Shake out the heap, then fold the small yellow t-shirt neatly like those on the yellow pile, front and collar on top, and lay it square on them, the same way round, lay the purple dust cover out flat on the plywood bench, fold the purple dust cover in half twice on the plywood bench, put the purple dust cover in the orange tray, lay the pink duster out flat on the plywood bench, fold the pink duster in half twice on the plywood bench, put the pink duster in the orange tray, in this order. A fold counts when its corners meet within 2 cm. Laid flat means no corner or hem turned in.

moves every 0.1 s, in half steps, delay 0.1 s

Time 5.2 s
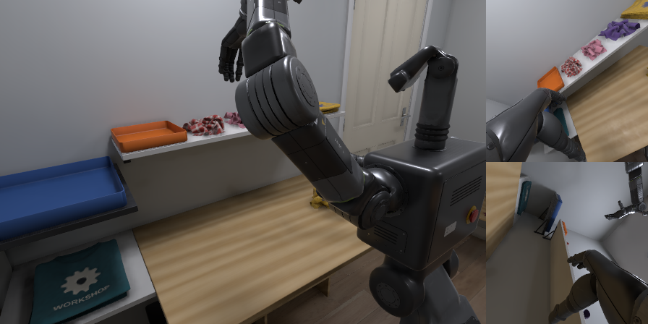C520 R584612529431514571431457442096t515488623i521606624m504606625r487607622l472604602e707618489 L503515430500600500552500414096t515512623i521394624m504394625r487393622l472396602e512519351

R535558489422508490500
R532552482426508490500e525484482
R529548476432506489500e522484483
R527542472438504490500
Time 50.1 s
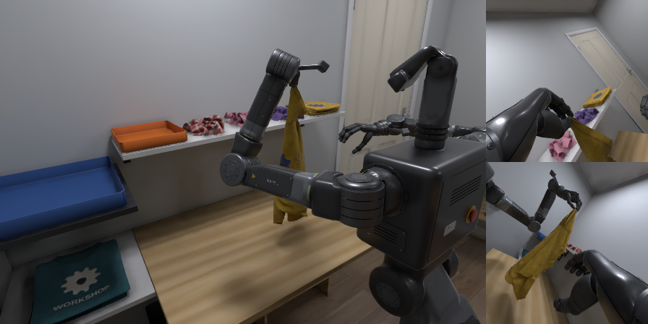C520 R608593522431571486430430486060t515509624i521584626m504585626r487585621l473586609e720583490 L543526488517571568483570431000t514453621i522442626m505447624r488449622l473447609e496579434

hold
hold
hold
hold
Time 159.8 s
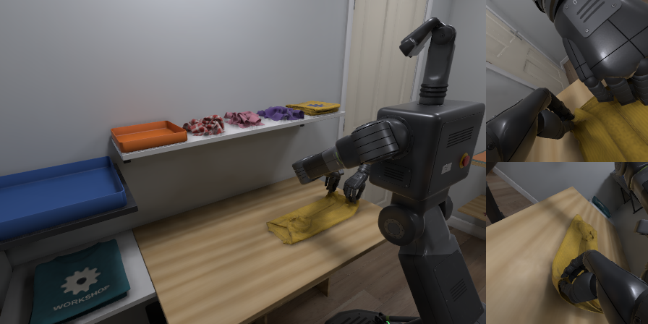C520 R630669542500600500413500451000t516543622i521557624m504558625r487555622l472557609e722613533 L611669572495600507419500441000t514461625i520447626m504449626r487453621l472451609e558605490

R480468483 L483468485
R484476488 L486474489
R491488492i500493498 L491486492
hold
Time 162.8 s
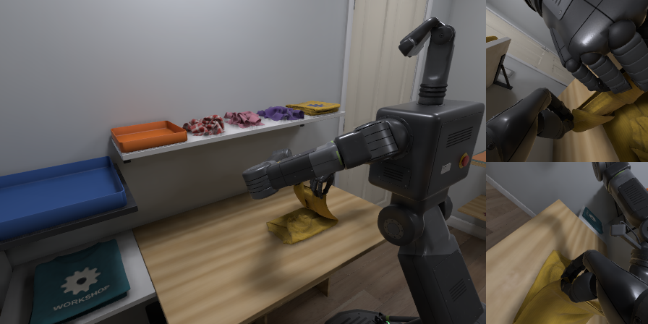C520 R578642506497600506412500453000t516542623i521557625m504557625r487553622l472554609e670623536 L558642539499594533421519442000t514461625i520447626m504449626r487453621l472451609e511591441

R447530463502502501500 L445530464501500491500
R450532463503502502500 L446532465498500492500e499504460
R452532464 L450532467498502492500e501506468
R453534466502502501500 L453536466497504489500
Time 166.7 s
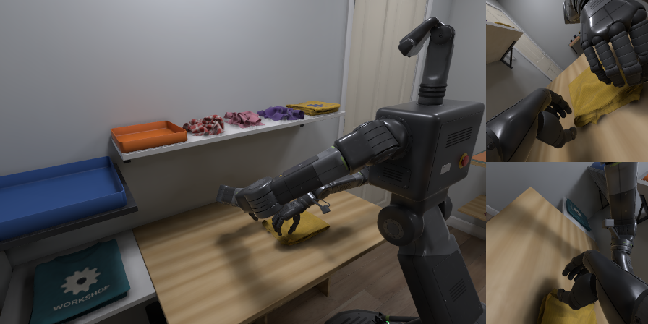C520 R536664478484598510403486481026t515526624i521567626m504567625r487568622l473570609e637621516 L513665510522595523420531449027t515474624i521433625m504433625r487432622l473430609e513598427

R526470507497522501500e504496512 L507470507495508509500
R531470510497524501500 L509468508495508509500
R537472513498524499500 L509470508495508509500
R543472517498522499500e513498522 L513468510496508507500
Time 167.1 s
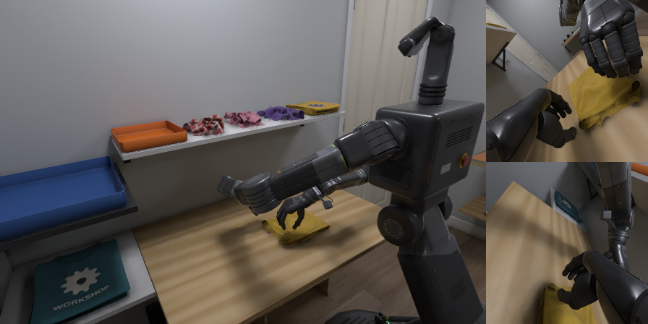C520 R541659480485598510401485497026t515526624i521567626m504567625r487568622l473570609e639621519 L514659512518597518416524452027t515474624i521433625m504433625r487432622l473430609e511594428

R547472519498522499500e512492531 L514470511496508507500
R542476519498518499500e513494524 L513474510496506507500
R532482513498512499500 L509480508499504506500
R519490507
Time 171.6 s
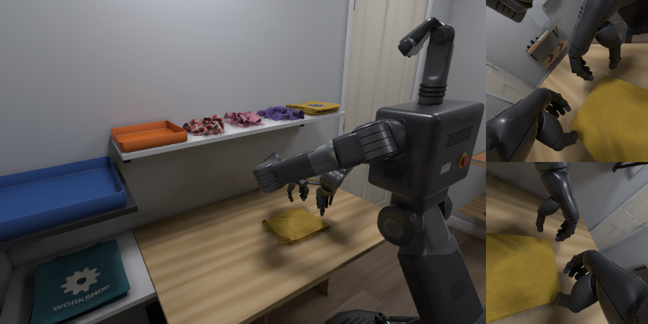C520 R579659508500600501516499599040t515520624i521574625m504574625r487575622l473577609e631600535 L560660535503600500402503483040t515481624i521426626m504426625r487425622l473423609e520596460

R514518516498534499500e499502497 L533516515500506504500
R515524514500534500500e501510494 L528522512
R516534512500532500500e506520490 L525530513499504502500
R515542509500524500500e511530486 L518538509499504502500
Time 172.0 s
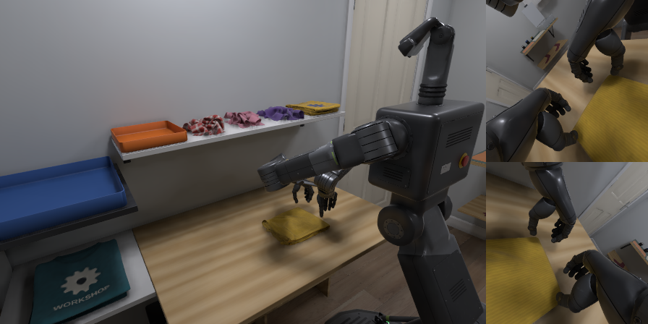C520 R581664511500600500539500592040t515520624i521574625m504574625r487575622l473577609e631600535 L565664538500600500401500486040t515481624i521426626m504426625r487425622l473423609e524598465

R510544506500516500500e516538482 L513542506
R508536502e515534483 L509536501
L505518499
R503502499502500501500
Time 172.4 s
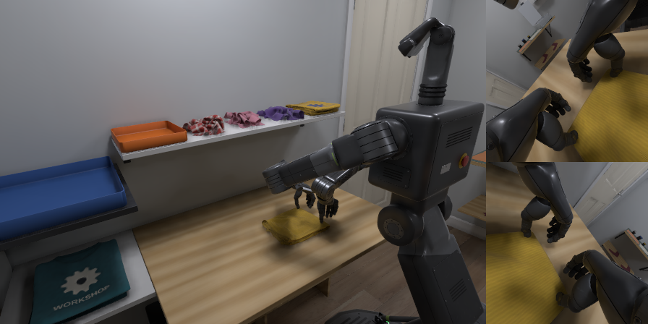C520 R583672513501600500548500588040t515520624i521574625m504574625r487575622l473577609e634607532 L568673539500600499401500488040t515481624i521426626m504426625r487425622l473423609e529602468

hold
hold
hold
R503500499 L502498501
R503508499 L502510501
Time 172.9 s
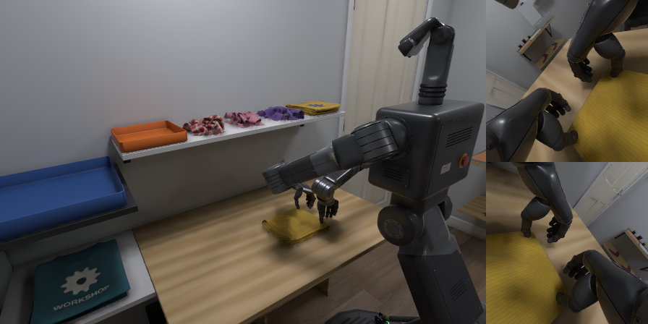C520 R583673513500600500548500588040t515520624i521574625m504574625r487575622l473577609e634608531 L568673539500600500401500488040t515481624i521426626m504426625r487425622l473423609e529602468

R503520499 L503520499
R503526499 L502528497
R503526499 L503526499
R503518499 L503520499
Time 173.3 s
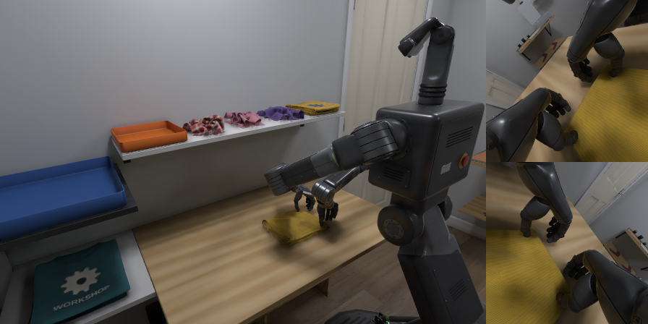C520 R583677513501600500548500588040t515520624i521574625m504574625r487575622l473577609e634609530 L567677539500600499401500488040t515481624i521426626m504426625r487425622l473423609e530604469

R501510498 L503510499
Lt500499500
L501506498
R503504502t501497501 Lt501498501
hold
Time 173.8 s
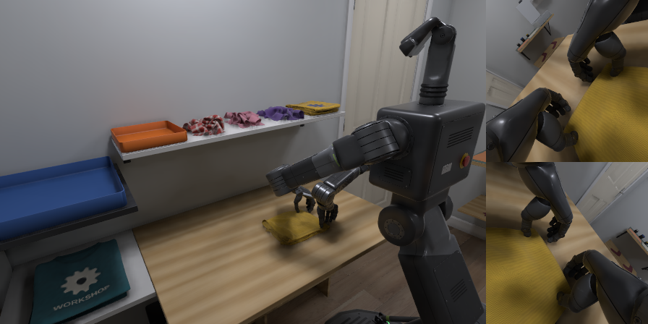C520 R583678512500600500548500588038t514521624i521574625m504574625r487575622l473577609e634610529 L568678540499600500401499488041t515482624i521426626m504426625r487425622l473423609e532605469

L501504498
R503502499t501501500i500498500m500498500r500497500l500497500 Lt500496500i500502500m500503500r500502500l500502500
R502504497t501503500i500499500m500500501r500494500l500494500 L499504497t500495499m500501500r500506500l500506500
R500504496t501508499i500497500m500499500 L498504496t500490498i500505499m500502500r500506500
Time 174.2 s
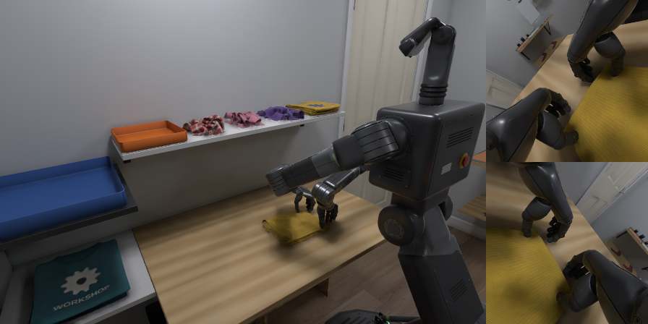C520 R583678513500600500548500588038t514521624i521573625m504573625r487574622l473576609e634610530 L568678540499600500401499488039t515481625i521427626m504427625r487426622l473424609e532604469

Rt501503500i500496500m500496500r500497500l500498500 L498504496t500495500i500504500m500503500r500503500l500503500
R502502497t501502500i500498500m500498500r500497500l500498500 L497504498t500495500i500502500m500501500r500503500l500503500
R502502497t501500501l500498500 L498504499t500500501m500502500
R502504497t501502501i500496500m500495500r500496500l500495500 L498504499t500496500i500505500m500505500r500504500l500504500
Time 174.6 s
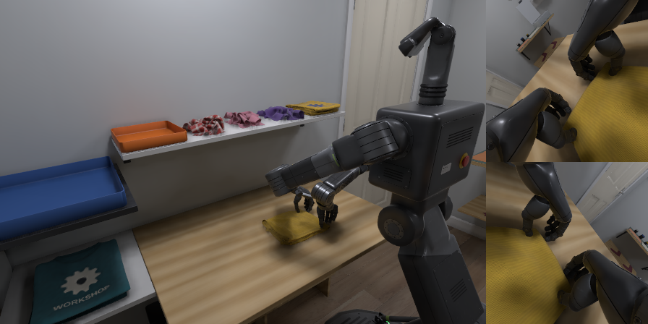C520 R583678512500600500548500588031t514524624i521570625m504571625r487569622l472571609e634610529 L566678539499600500401499488031t515475624i521431625m504429625r487432622l472430609e531604469

R502504497t501503501 L498504496t500496500
R500504496t501504500m500495500r500495500l500495500 Lt500495500i500505500m500505500r500504500l500505500
Rt501504500i500496500m500495500 L498504496t500496500i500504500m500505500r500503500
R502504497t500504500i500496500m500495500r500495500l500495500 L497504498t500496500i500505500m500505500r500505500l500505500
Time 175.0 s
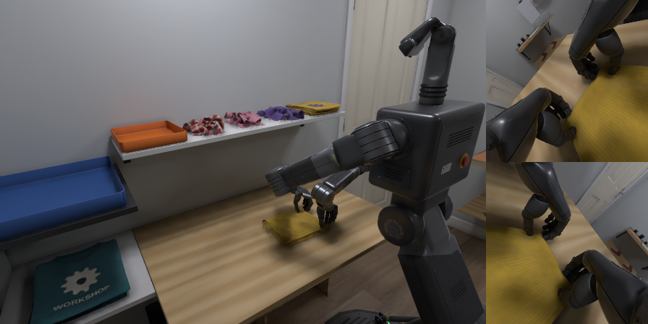C520 R582678511500600500548500588024t514528624i521567625m504566625r487564622l472566609e633610528 L566678539499600500401499488023t515472624i521435625m504435625r487436622l472434609e531604469

R502504497t501504500i500495500m500495500r500495500l500495500 L497504498t500495500i500506500m500505500r500505500l500504500
R500504496t501504500i500495500m500495500r500495500 L497504498t500496500i500506500m500505500r500505500l500504500
R500504496t500504500i500494500m500495500r500495500l500495500 L497504498t500495500i500507499m500505500r500505500l500504500
R500504496t500504500i500494500m500495500r500495500l500495500 L495506497t500495500i500508499m500505500r500505500l500504500
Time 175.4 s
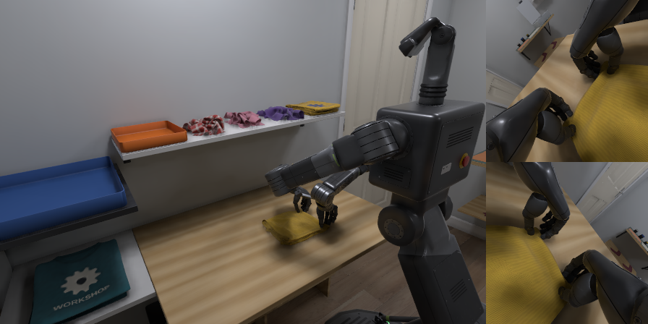C520 R582678510500600500548500588015t515531624i521563626m504560625r487558622l472560609e633610528 L565678539500600500401500488014t515469625i521439626m504441625r487442622l472439609e531604469

R500504496t500505500i500493499m500495500r500495500 L497504498t500494500i500508499m500505500r500505500l500504500
Rt501505500i500492499m500494500r500495500l500495500 Lt500494499i500508499m500506499r500505500l500504500
Rt501506500i500492499m500494499r500495500l500495500 Lt500498499i499505499m500507499r500506500l500504500
Rt500502500i500492499m500493499r500495500l500495500 Li499503499m500507499r500506500l500505500
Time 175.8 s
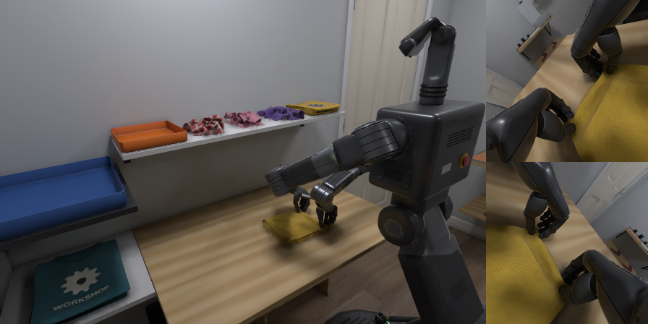C520 R581678510500600500548500588008t515534625i521559626m504554626r487552622l472554609e632610527 L564678539500600500401500488007t516466625i522444627m504444626r487448622l472444609e531604469

Ri500491499m500493499r500496500l500495500 Lm500507499l500505500
Rt500505499i500495499m500498499 Li500504499l501505500
Rt501513497i499492497m500497498 Lt500490498i500508498m501504498
Rt502520494i499489496m501495497 Lt500484495i499511496m501505496
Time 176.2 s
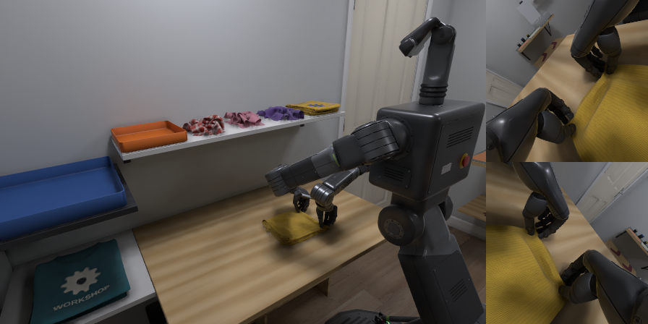C520 R581678510500600500548500588005t515534625i522555627m504551626r487548622l472549609e632610527 L564678539500600500401500488007t516468625i521444626m503448627r487453622l472450609e531604469

Rt502522492i499487495m501493497 Lt501479493i499513495m501507496
hold
hold
R504500498 L501500498
R502492497 L499492497
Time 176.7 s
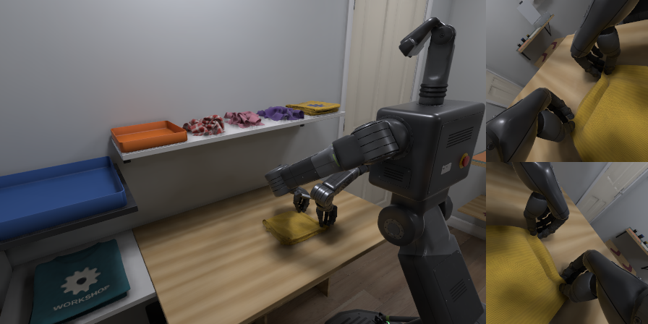C520 R581678510500600500548500588001t515537625i522555627m504552627r487548622l472548609e632610527 L564678539500600500401500488000t516462624i522447626m504449626r487453622l473451609e531604469

R501482498e504504500 L497480498
R500470496e500496504 L497468498
R499464495e489478510 L497462498
R496460495e479464515 L496460495
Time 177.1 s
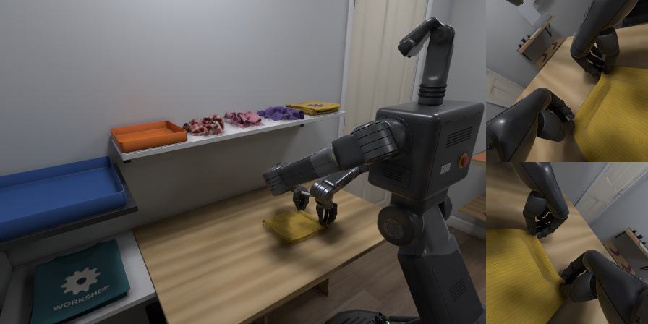C520 R581674509500600500548500588001t515537625i522554626m504553627r487547622l472548609e633610527 L564674539500600500401500488000t516461623i522447626m504450625r487453622l473451609e529603468

R494460494e476460513 L494460494
R494462491e475460510 L493462493
R491466492e478466505 L491466495
R494474494e485476502 L494474494
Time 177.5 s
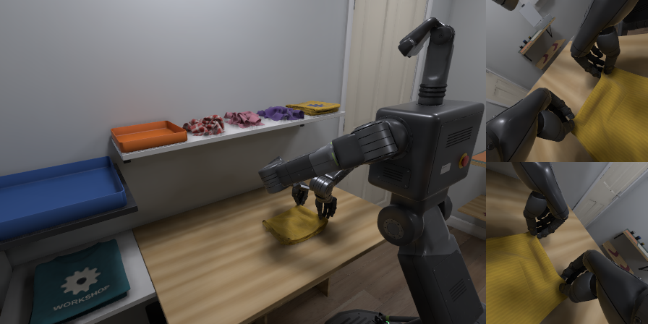C520 R579666508500600500548499588001t515537625i522554626m504553627r487547622l472548609e628603530 L562666537500600500401500488000t516461623i522447626m504450625r487453622l473451609e525600466

R498484496e490484501 L498484496
R501492498
L500498500
hold
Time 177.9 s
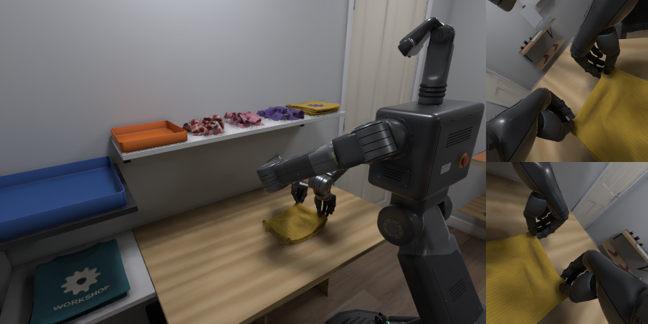C520 R578664508500600500548499588001t515537625i522554626m504553627r487547622l472548609e626599531 L561664537500600500401500488000t516461623i522447626m504450625r487453622l473451609e524598464

hold
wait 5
R507480497500496500500e496482510 L501480494500496500500
R510458495499492502500e492462521 L503458488500490500500
R513436494499486502500e489440529 L502436482502486501500
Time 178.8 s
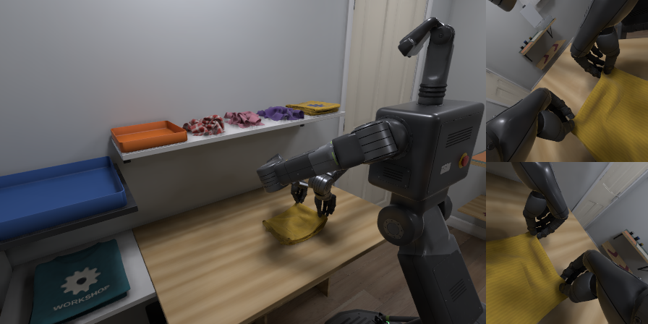C520 R579663508501600500548500588001t515537625i522554626m504553627r487547622l472548609e626598531 L561663537500600499401500487000t516461623i522447626m504450625r487453622l473451609e523598464

R518424494500482500500e488428530 L502424478502482501500
R519416495501480498500e490418531 L502414478503480499500
R521416496501478498500e490418524 L502414478502478497500
R520414498502476497500e492412521 L500414477503476495500
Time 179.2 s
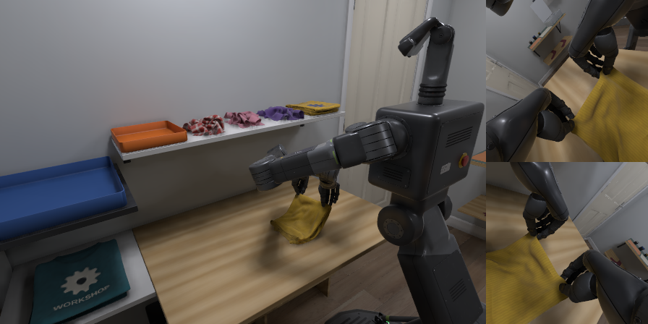C520 R581648507500600500537500593001t516537625i522554626m504553627r487547622l472548609e624584537 L561648533500600501403500475000t516461623i522447626m504450625r487453622l473451609e516592456

R519414500505474496500e493414515 L500414477505474496500
R519414500506474494500e495414509 L500416474505474496500
R521412501506474494500e499410506 L498414476506472494500
R521414504506474494500e506412506 L500414477506472494500
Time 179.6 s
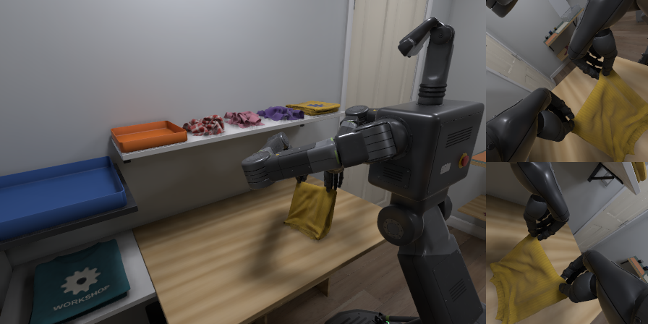C520 R585631507502600503519496598001t516538625i522554626m504553627r487547622l472548609e623566541 L560631528502600504409504458000t516461623i522447626m504450625r487453622l473451609e510585447

R521416504506472494500e514416508 L503416480506474494500
R522416506508472495500e517420506 L505416484508474495500
R520416510510474495500e520422503 L507416488509474496500
R519418514512472496500e525422501 L509416489511472497500
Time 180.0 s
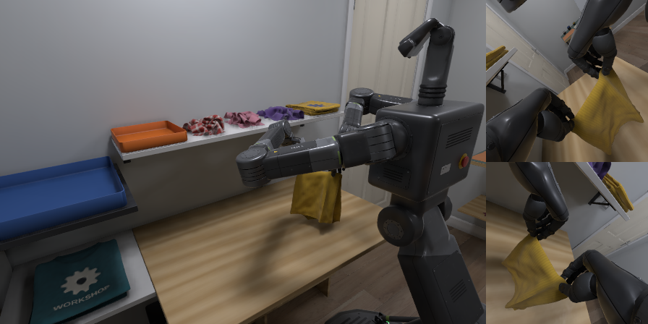C520 R589614508504600508500492600001t516538625i522554626m504552627r487547622l472548609e625549543 L560614524505599510419509442000t516461623i522447626m504450625r487453622l473451609e507578438

R518420516514472497500e531422500 L511420490512472496500
R521420520514472497500e541406494 L511420490514472497500
R520420521514472497500e551404494 L511420490514472497500
R519420526514472497500e562402491 L511420493514472497500
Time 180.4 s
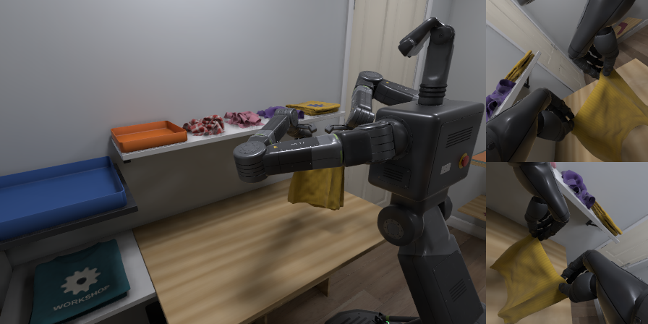C520 R592598511504598518480483597000t517538625i522554626m504552627r487547622l472548609e632532543 L561598522504598519433517428000t516461623i522447626m504450625r487453622l473451609e505571432

R518420528514474497500e572402485 L513422494514472497500
R517420529514474497500e584402478 L512420496514472497500
R517422529514472497500e592412476 L512422496514472497500
R516422528514472497500e591438490 L511420497514474497500
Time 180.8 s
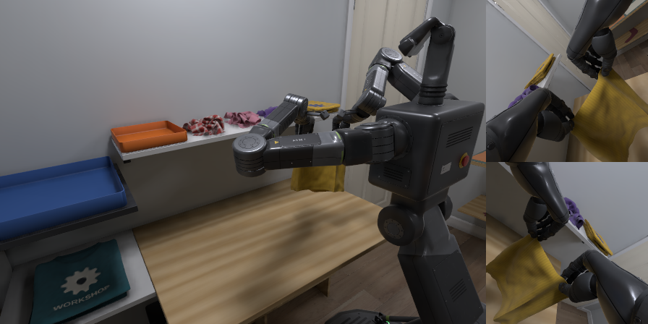C520 R595581517502596529462474589000t517538625i522554626m504552627r487547622l472548609e647512540 L563582522502596529449526418000t516461623i522447626m504450625r487453622l473451609e504565430

R515420530513472498500e588466505 L513422498513474498500
R513422532512474500500 L511422502512476500500
R514422534511478502500 L512422507511478502500
R514422534511480502500 L513420510511480502500
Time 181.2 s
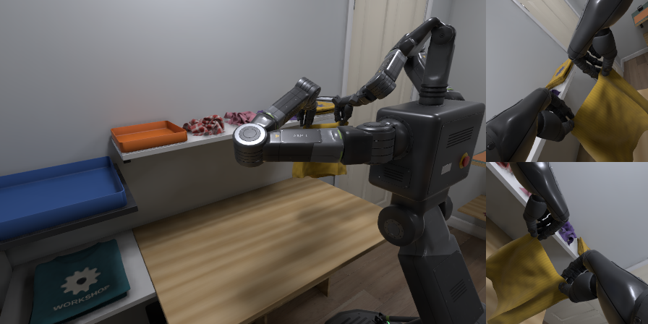C520 R598565524497593537445467577000t517538624i522554626m504552627r487547622l472548609e665503540 L565566521497592538465535413000t516460623i522447626m504450625r487453622l473451609e504559433

R513420536510480504500 L514420511510480504500
R510420537510480504500 L517422510508480502500
R511422540510480504500 L518420513508478502500
R509422538510480504500 L517422515510480504500
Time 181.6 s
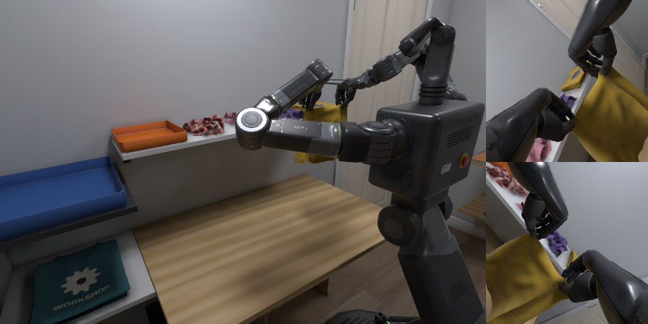C520 R599549531490590543435462566000t517538624i522554626m504552627r487547622l472548609e682504544 L567550524490589543477540411000t516460623i522447626m504450625r487453622l473451609e506549442

R508422537510480504500 L516422517510480504500e526436542
R507422535510480504500 L516422517510480504500e529434537
R505420534510480504500 L515420514510480504500
R505420531510482504500 L513420513510482504500
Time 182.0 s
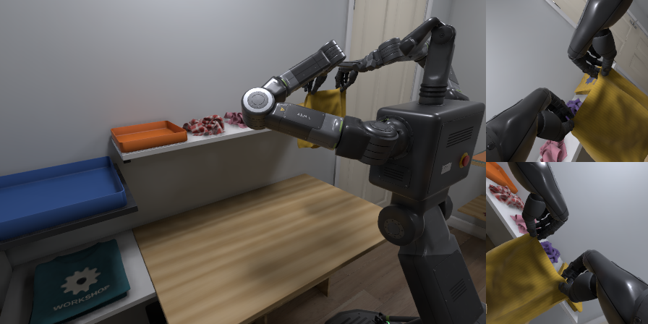C520 R600534539482587546428456553000t517538624i522554626m504552627r487547622l472548609e694508546 L569534527482586547489546412000t515460623i522447626m504450625r487453622l473451609e512537451

R502422527508484502500 L511420513508484502500
R500420526506488501500 L506418513506488501500
R499418525503492502500 L503418514503492502500
R497416524503494502500 L502418515503494502500
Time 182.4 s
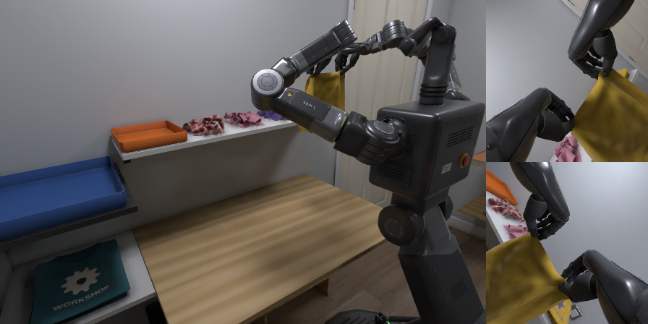C520 R601517546475584549423453543000t517538624i522554626m504552627r487547622l472548609e699510546 L571517531475584549498550413000t515460623i522447626m504450625r487453622l473451609e519525457

R498416522503494502500 L501416517503494502500
R498416522503494502500e491482488 L500416516503494502500e537452509
R497418520503494502500e488480486 L500418516503494502500e537454504
R498434515502496501500 L500434512
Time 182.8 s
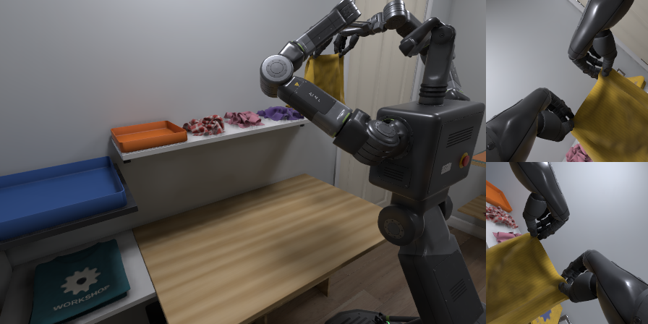C520 R600500551472583549421451538000t518538624i522554626m504552627r487547622l472548609e698508545 L571500534472583549502551414000t515460623i522447626m504450625r487453622l473451609e526516460

R498454508502496501500 L500454507502496501500
R498474503 L498474503
hold
hold
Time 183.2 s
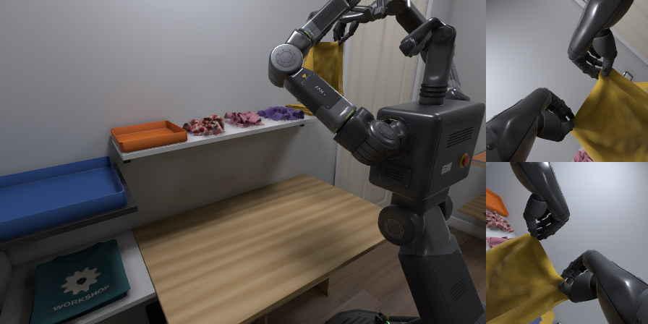C520 R599490554471582549421451536000t518538624i522554626m504552627r487547622l472548609e695505543 L571490537470582548504552415000t515460623i522447626m504450625r487453622l473451609e531510461

hold
hold
hold
hold
